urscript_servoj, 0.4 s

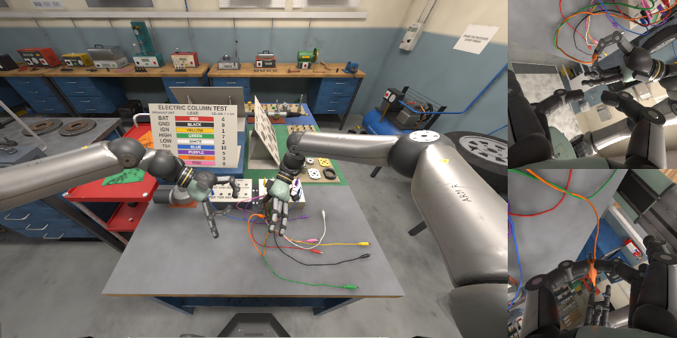R joints 91 22 -111 78 -67 57 -49, 439 -36 153, -65 46 -61, -76 -44 48, 4, tips 0 -12 128, 23 78 145, 0 9 130, -23 80 144. L joints 85 60 -90 118 -43 29 -65, 441 62 248, -14 -80 -58, 76 -46 46, 22, tips 0 21 129, 23 -102 129, 0 -19 130, -23 -103 129. Torso joints 860. Base. Head 0 44. Camera 138 1 690, 72 0 -70, 0 -100 0
servoj([1.5840, 0.3909, -1.9383, 1.3693, -1.1697, 0.9989, -0.8636]) # right
rq_move(247) # right
set_thumb([0.000, -0.012, 0.128]) # right
set_index([0.023, 0.078, 0.145]) # right
set_middle([0.000, 0.009, 0.130]) # right
set_ring([-0.023, 0.080, 0.144]) # right
servoj([1.4788, 1.0429, -1.5680, 2.0677, -0.7466, 0.5061, -1.1330]) # left
rq_move(211) # left
set_thumb([0.000, 0.021, 0.129]) # left
set_index([0.023, -0.102, 0.129]) # left
set_middle([0.000, -0.019, 0.130]) # left
set_ring([-0.023, -0.103, 0.129]) # left
set_torso([0.860])
set_base([0.000, 0.000, 0.0000])
set_head([-0.0010, 0.7682])

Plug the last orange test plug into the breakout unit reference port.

servoj([1.5807, 0.2085, -2.0268, 1.1239, -1.1623, 1.2349, -0.9531]) # right
rq_move(255) # right
set_thumb([0.000, 0.003, 0.117]) # right
set_middle([0.000, -0.017, 0.110]) # right
set_ring([-0.023, 0.078, 0.145]) # right
servoj([1.3921, 0.9424, -1.6039, 1.9695, -0.6779, 0.5058, -1.2749]) # left
set_index([0.023, -0.103, 0.130]) # left
set_middle([0.000, -0.019, 0.131]) # left
set_ring([-0.023, -0.102, 0.129]) # left
set_base([0.000, 0.000, 0.0001])
set_head([-0.0029, 0.7686])
